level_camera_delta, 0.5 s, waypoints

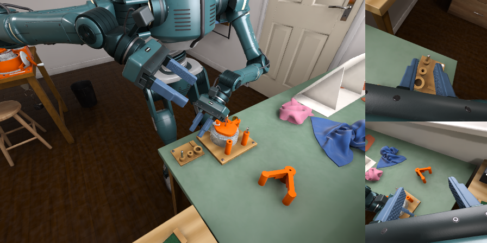R 1 202 342, 81 55 -21, -25 0 -97, 80. L 35 444 461, -57 65 -51, -67 0 74, 29. Base. Camera 570, -2 65 76, 100 3 0

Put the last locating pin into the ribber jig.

R500500500 L473527492498502501500 B500500500
